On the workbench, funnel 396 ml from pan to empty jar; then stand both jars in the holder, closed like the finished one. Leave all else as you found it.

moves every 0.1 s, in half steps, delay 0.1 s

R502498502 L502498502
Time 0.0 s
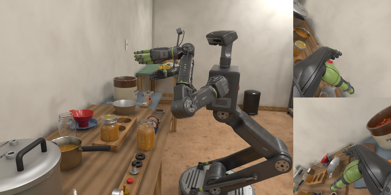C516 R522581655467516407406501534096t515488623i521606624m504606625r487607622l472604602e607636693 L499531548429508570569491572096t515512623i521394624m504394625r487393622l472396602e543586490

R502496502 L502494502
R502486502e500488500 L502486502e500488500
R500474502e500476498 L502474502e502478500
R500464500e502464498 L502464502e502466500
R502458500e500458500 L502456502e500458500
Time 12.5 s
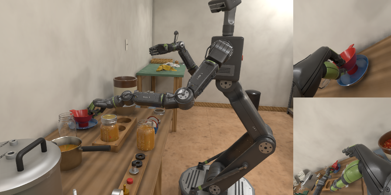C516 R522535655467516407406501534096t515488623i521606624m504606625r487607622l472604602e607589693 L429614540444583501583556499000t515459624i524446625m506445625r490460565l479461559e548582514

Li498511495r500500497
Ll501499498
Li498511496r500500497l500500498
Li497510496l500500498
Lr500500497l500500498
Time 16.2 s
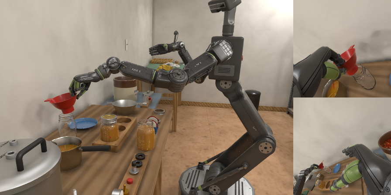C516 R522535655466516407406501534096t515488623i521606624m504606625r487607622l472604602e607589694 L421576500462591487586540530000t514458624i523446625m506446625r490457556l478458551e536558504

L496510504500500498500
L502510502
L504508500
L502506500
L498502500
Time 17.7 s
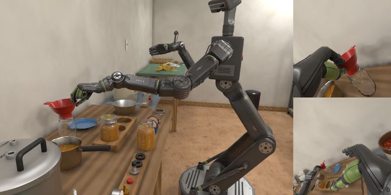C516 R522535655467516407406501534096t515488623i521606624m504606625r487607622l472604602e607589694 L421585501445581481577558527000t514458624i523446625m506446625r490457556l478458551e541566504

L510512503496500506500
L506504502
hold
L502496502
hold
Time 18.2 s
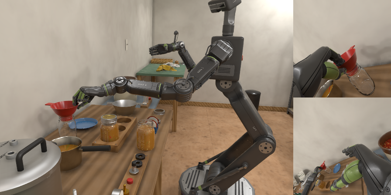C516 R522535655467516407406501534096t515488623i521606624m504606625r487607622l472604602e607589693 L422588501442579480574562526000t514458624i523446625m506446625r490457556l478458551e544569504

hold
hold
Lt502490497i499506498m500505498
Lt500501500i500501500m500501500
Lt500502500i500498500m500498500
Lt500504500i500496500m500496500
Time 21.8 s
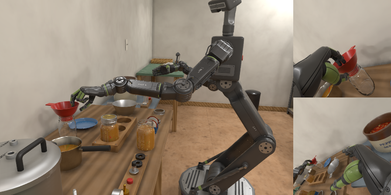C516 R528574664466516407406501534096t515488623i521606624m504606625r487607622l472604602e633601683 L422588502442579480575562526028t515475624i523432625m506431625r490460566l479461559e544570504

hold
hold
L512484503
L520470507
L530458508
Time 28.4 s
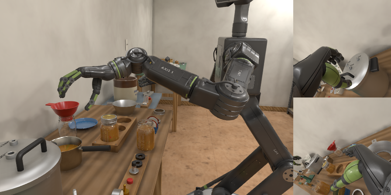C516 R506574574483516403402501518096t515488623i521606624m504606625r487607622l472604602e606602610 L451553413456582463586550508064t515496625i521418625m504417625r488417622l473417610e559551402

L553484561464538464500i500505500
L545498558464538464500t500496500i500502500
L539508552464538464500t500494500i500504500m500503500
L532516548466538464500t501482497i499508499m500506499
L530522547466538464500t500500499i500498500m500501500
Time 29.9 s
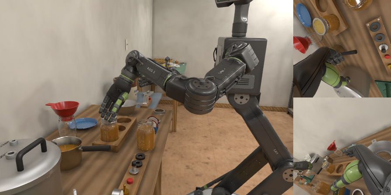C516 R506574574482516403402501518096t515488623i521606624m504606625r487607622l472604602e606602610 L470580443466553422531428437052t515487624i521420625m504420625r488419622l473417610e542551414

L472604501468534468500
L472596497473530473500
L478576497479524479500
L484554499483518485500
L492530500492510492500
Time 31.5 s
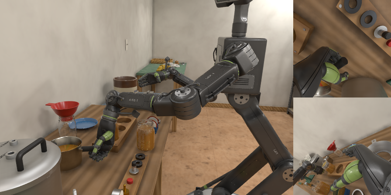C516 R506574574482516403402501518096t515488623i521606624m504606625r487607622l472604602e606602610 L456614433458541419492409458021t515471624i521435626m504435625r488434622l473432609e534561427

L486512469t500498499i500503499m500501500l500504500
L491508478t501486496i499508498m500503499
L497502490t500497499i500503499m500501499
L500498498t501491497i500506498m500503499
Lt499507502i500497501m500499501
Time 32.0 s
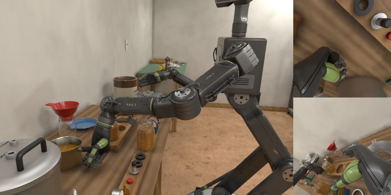C516 R506574574482516403402501518096t515488623i521606624m504606625r487607622l472604602e606602610 L453618427458541419492409458007t516463622i521443624m504439624r488438622l473436609e534561428

L502498500t500498500i500501500m500501500
Lt501491497i500504499m500503499
Lt500503502i500497501m500500501
Lt499516503i499513494m501513493r501513494l502512497
Lt498529504
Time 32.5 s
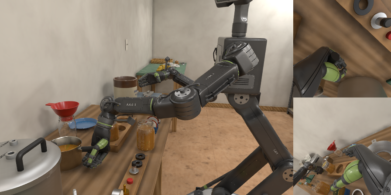C516 R506574574482516403402501518096t515488623i521606624m504606625r487607622l472604602e606602610 L453618427458541419492409458006t516462623i521443624m504441625r488439622l473437609e534561428

Lt498526501i500513494m501513493r501513494l504511496
Lt499503500i500509494m500511491r501512493l505510495
Lt501489499m500511491r501511492l504510495
Lt501485499i500505495m500510490r502511491l504510494
Li500503496m500509490r502510491l504509493
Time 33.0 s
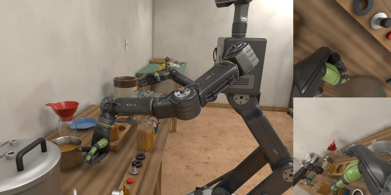C516 R506574574482516403402501518096t515488623i521606624m504606625r487607622l472604602e606602610 L453618427458541419492409459000t515478625i520463614m505463610r490461609l478456602e534561428

Lt500492499i500503496m500509489r501509490l503509493
Lt500492499i499502496m500507490r501508490l503506494
Lt500492499i499503496m500505491r501508490
Li499503496r501506490
Lt499493500i500503495m501504492r501504492
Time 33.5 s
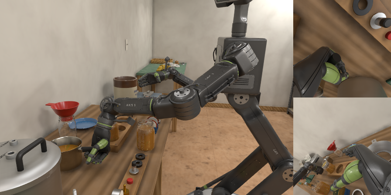C516 R506574574482516403402501518096t515488623i521606624m504606625r487607622l472604602e606602610 L453618427458540419491409459000t515473625i519465609m505471599r492475595l480464594e534561428

Lm501503492r500502493
hold
hold
L500490502
hold
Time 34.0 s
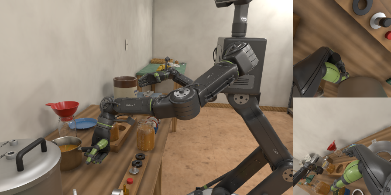C516 R506574574483516403402501518096t515488623i521606624m504606625r487607622l472604602e606602610 L453618427458540419491409460000t516473626i520465607m505471595r492477588l480464594e534561428

hold
hold
Lt497510499i500503495m500501494r500499496l503504494
Lt496513497i499504494m500503492r500500495l503505493
Lt496513497i499503494m500502492r500500495
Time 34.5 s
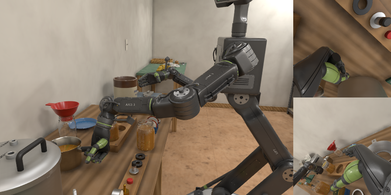C516 R506574574483516403402501518096t515488623i521606624m504606625r487607622l472604602e606602610 L452618427458540419491409460000t515478625i520467603m505472592r492476585l480465592e534561428

Li499502495m500501494r500500495l503503496
Lt500505499i500501495m500499495r500499495
Lt506502500i500501496m500499496r500499496l503502496
Lt509500501i500501496m500499496r500499496
hold
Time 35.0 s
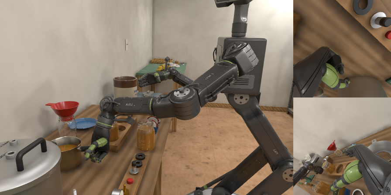C516 R506574574483516403402501518096t515488623i521606624m504606625r487607622l472604602e606602610 L452618427458540419492409459003t516489623i519470595m505472582r492475577l481468587e534561428

hold
hold
L502490502502500504500
L502486502500500506500
L502484502498500508500
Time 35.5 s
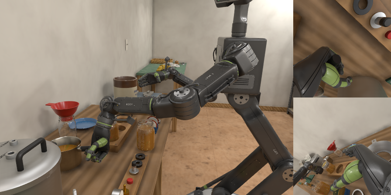C516 R506574574482516403402501518096t515488623i521606624m504606625r487607622l472604602e606602610 L452617427458540419492409460002t520489624i519471593m505472580r492475575l481467587e534561428

L502482502499500510500i500500496m500498496r499499496
L502482502501500510500
L500480502501500510500t502499500i500500496m500498496r499499496
L500476502501500512500i500500496m500498496r500498496
L500472502501500514500i500499496r500498496
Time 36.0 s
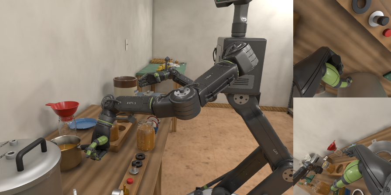C516 R506574574483516403402501518096t515488623i521606624m504606625r487607622l472604602e607602610 L452614427457535417494407464004t521489624i519471589m505470575r491473572l482466588e534561427

L502464504505500514500i500499496m500498496r500498496
L502460502507500514500
L502462502
L502468502t500499500i500499496m500497497r499498496
L502474502
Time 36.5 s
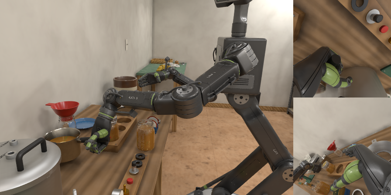C516 R506574574483516403402501518096t515488623i521606624m504606625r487607622l472604602e607602610 L452607427455533417498407464006t521489624i519470584m505467571r492470567l482465589e535559425

L502480502t499499500i500499496m500498498
L502486504i500499496
Lt500499500m500499499
L502492504506500510500t501499500i501499496
hold
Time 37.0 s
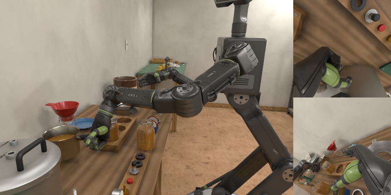C516 R506574574483516403402501518096t515488623i521606624m504606625r487607622l472604602e607602610 L452604427455533417499407464007t520489623i519468577m505466570r491469566l483464589e535557424

hold
hold
hold
L502494502
hold
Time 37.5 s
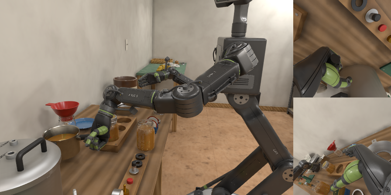C516 R506574574483516403402501518096t515488623i521606624m504606625r487607622l472604602e607602610 L452604427455533417499407464008t520489623i520467575m505465570r491469565l483464589e535557424

hold
hold
L502486504
L502478504e494488498
L502468504e492486496
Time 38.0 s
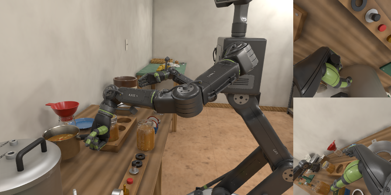C516 R506574574483516403402501518096t515488623i521606624m504606625r487607622l472604602e607602610 L452604427455533417499407464008t520489623i520467575m505465570r491469565l483464589e535557424

L504464502503500510500e494488494
L502458504
L496448506502500508500
L484444509502500508500
L473442513502502508500
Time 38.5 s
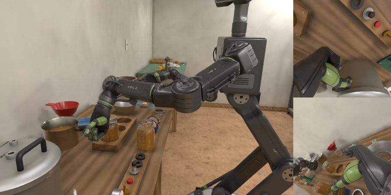C516 R506574574483516403402501518096t515488623i521606624m504606625r487607622l472604602e607601610 L451594427455531417499406465008t520489623i520467575m505465570r491469565l483464589e534553423

L463438518
L459436520504504508500
L455432522
L453428526504504508500
L454426534504506508500
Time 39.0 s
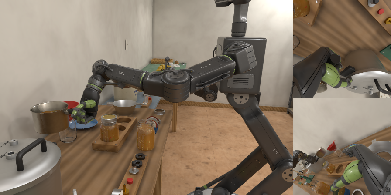C516 R506574574482516403402501518096t515488623i521606624m504606625r487607622l472604602e607601610 L440579432452530417499406466008t520489623i520467575m505465570r491469565l483464589e526547431

L458428542504506508500
L463432552504506508500
L467436558504506510500
L473442567506508510500
L482446573506508508500
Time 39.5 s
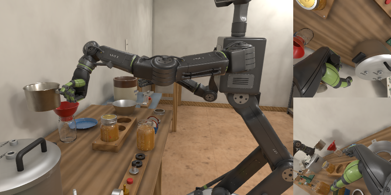C516 R506574574482516403402501518096t515488623i521606624m504606625r487607622l472604602e607601610 L428562444448530420497406466008t520489623i520467575m505465570r491469565l483464589e518537447

L490456581504508508500
L496464584504510508500
L506478586504510508500
L514486585504508508500
L526498583506506506500
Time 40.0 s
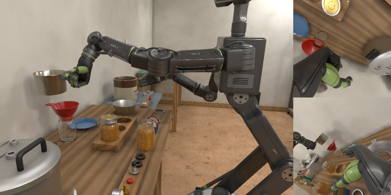C516 R506574574483516403402501518096t515488623i521606624m504606625r487607622l472604602e607601610 L426555467441530425495406467008t520489623i520467575m505465570r491469565l483464589e514532462

L532508578506506506500
L535516568506506508500
L537522558506504508500
L536522546506502506500
L536522540506502506500e500514508
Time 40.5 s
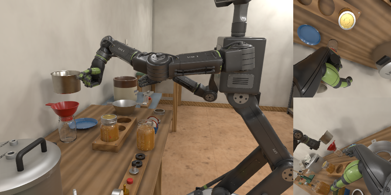C516 R506574574483516403402501518096t515488623i521606624m504606625r487607622l472604602e607601610 L435560486438530428493406467008t520489623i520467575m505465570r491469565l483464589e514537466

Re494502502 L532518536506502506500e500510508
L526514533
L523514525506502506500
L519500519508502508500
L512502509512500505500
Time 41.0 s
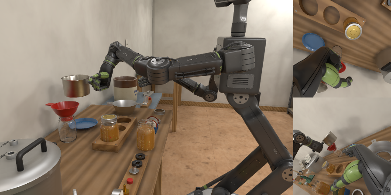C516 R506574574483516403402501518096t515488623i521606624m504606625r487607622l472604602e607601610 L441565494436529429492406468008t521489623i520467575m505465570r491469565l483464590e515541468

L504500500516500501500
L500498494518500501500
L504498494520500501500
L504498496520500501500
L502496498518500503500
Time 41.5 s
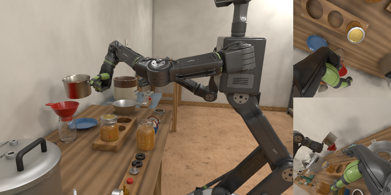C516 R506574574483516403402501518096t515488623i521606624m504606625r487607622l472604602e607601610 L442568494437539432489410459008t521489623i520467575m505465570r491469565l483464590e515542466

L504496500512500503500
hold
hold
hold
L502492500i500498497
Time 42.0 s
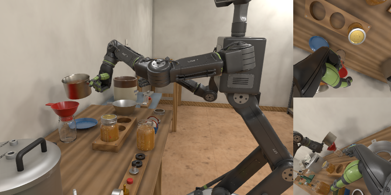C516 R506574574483516403402501518096t515488623i521606624m504606625r487607622l472604602e607601610 L443568494438542434487411455008t521489623i520467575m505465570r491469565l483464590e515543465

hold
Li500498497
Lt501499500i500498497
Li500498497
Li500498497
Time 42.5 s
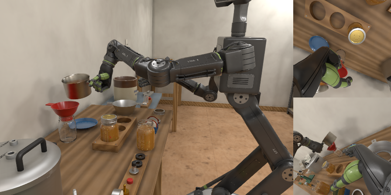C516 R506574574483516403402501518096t515488623i521606624m504606625r487607622l472604602e607601610 L442568494438542434487411455010t521489623i520464570m505465570r491469565l483464590e515543465

hold
hold
hold
hold
L502494498510502505500
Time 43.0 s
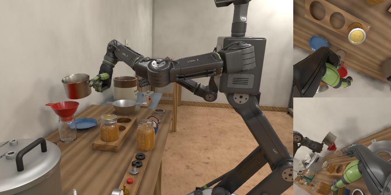C516 R506574574483516403402501518096t515488623i521606624m504606625r487607622l472604602e607601610 L442568494438542434487411455010t521489623i520463567m505465570r491469565l483464590e515543465

L500496494512502505500
L497498490516502505500
L497498486518502503500
L497498484522502503500
L497498484524502501500
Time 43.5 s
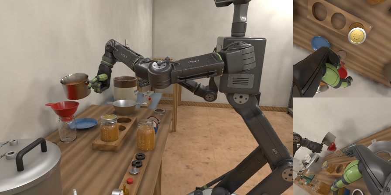C516 R506574574483516403402501518096t515488623i521606624m504606625r487607622l472604602e607601610 L441570492438548438485415449010t521489623i520463567m505465570r491469565l483464590e516543462

L497500484526502501500
L495500486526502501500
L497500488524502501500
L499496490524500499500
L500496494522500501500t500499500i501497498
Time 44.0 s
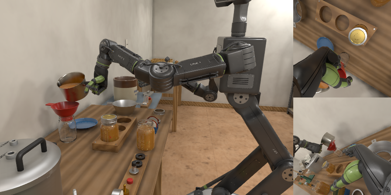C516 R506574574482516403402501518096t515488623i521606624m504606625r487607622l472604602e607601610 L440572488440562449480427435010t521489623i520463567m505465569r491469565l483464590e517545456

L500492496516500503500
L504494498512500503500i500497498
L504492500512500503500i500498498
Li500498498
L502492502510500505500i500497497
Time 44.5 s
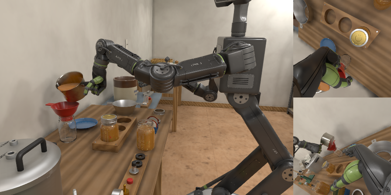C516 R506574574482516403402501518096t515488623i521606624m504606625r487607622l472604602e607601610 L439573487443568454478433429012t521489623i520459565m505465569r491469565l484464590e517545455

L502494502510500505500
L504494502510500505500i500500499
L504494502510500505500m500499499
L504492502510500503500
L504494502510502503500i501500498
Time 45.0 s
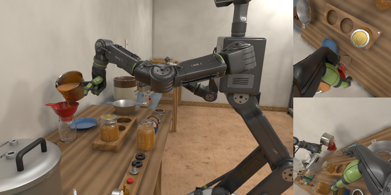C516 R506574574483516403402501518096t515488623i521606624m504606625r487607622l472604602e607601610 L439573487444570457477436426013t521489623i521458564m505464569r491469564l484464590e517545454

L502494502510502505500
L502494500510500505500i500499497
hold
L504492500510500503500
L504494502510500503500i499499500
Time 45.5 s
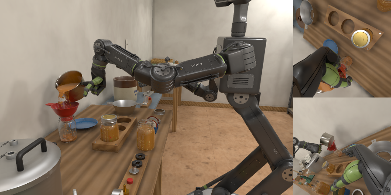C516 R506574574483516403402501518096t515488623i521606624m504606625r487607622l472604602e607601610 L439573487444573460476439424012t521488623i521458563m505464569r491469564l484464590e517546454

L504494502510500503500
hold
L502492502510500505500t501500500i499499499
L502492502510500505500
L504494500510500503500i500499498
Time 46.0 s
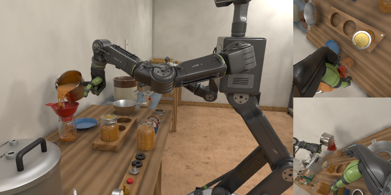C516 R506574574482516403402501518096t515488623i521606624m504606625r487607622l472604602e607601610 L439574488446575463475444421013t521489623i520458564m505464569r491469564l484464590e517546454

hold
L504494502508500504500
L502494502510500503500
hold
L504494502508500506500
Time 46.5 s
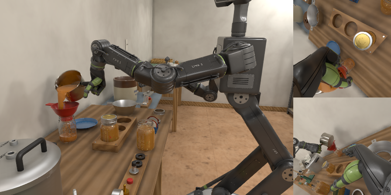C516 R506574574482516403402501518096t515488623i521606624m504606625r487607622l472604602e607601610 L439574488447578466474447419014t522489623i520458564m505464569r491469564l484464589e518546453

L504492504510500503500
L504492502510500503500
L504492502508500504500
L504494502508500504500
L502494502510500503500
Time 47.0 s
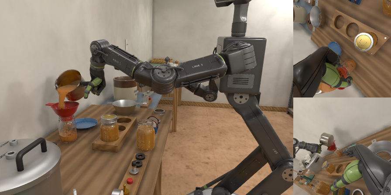C516 R506574574482516403402501518096t515488623i521606624m504606625r487607622l472604602e607601610 L440574488448580469473451417013t522489623i520458564m505464569r491469564l484464589e518546453

hold
L504494500508500504500
L504496502508500504500
L504496502508500504500
L504494502508500504500
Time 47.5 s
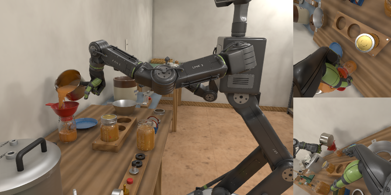C516 R506574574482516403402501518096t515488623i521606624m504606625r487607622l472604602e607601610 L440575488449582473473455415013t522489623i520458564m505464569r491469564l484464589e518547453

L502494502510500503500
hold
L504496502508500504500
L504494502508500504500
L504494500508500504500
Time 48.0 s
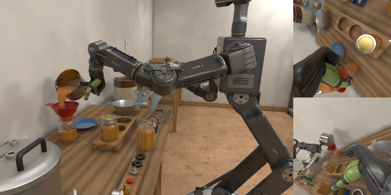C516 R506574574482516403402501518096t515488623i521606624m504606625r487607622l472604602e607601610 L440575489450584476472459413013t522489623i520458564m505464569r491469564l483465589e518547452

hold
L504494502
L504494502504502504500
hold
L502494502504500504500
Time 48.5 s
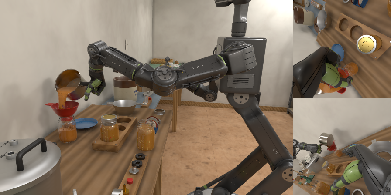C516 R506574574482516403402501518096t515488623i521606624m504606625r487607622l472604602e607601610 L440576489451584478471461413013t522489623i520458564m505464569r491469564l483465589e518548452

L502492502
hold
hold
hold
hold
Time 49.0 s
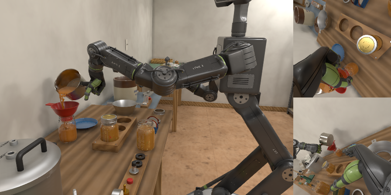C516 R506574574482516403402501518096t515488623i521606624m504606625r487607622l472604602e607601610 L440575489451584479471461412013t522489623i520458564m505464569r491469564l483465589e518548452

hold
hold
hold
hold
hold
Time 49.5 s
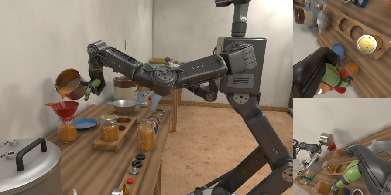C516 R506574574482516403402501518096t515488623i521606624m504606625r487607622l472604602e607601610 L440575489451584479471461412013t522489623i520458564m505464569r491469564l483465589e518548452

hold
hold
hold
hold
hold
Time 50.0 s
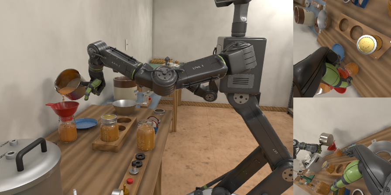C516 R506574574482516403402501518096t515488623i521606624m504606625r487607622l472604602e607601610 L440575489451584479471461412013t522489623i520458564m505464569r491470564l483465589e518548452

hold
hold
hold
hold
hold
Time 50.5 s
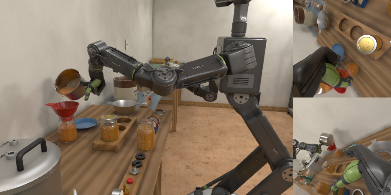C516 R506574574482516403402501518096t515488623i521606624m504606625r487607622l472604602e607601610 L440575489451584479471461412013t522489623i520458564m505464569r491470564l483465589e518548452

hold
hold
hold
hold
hold
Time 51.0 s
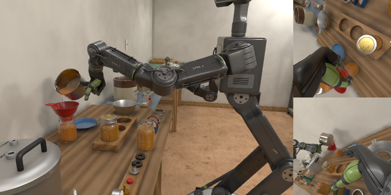C516 R506574574482516403402501518096t515488623i521606624m504606625r487607622l472604602e607601610 L440575489451584479471461412013t522489623i520458564m505464569r491470564l483465589e518548452

hold
hold
hold
hold
hold
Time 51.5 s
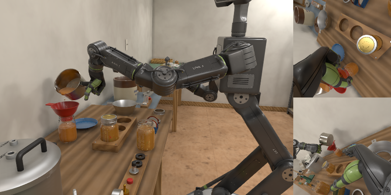C516 R506574574482516403402501518096t515488623i521606624m504606625r487607622l472604602e607601610 L440575489451584479471461412013t522489623i520458564m505464569r491470564l483465589e518548452

hold
hold
hold
hold
hold
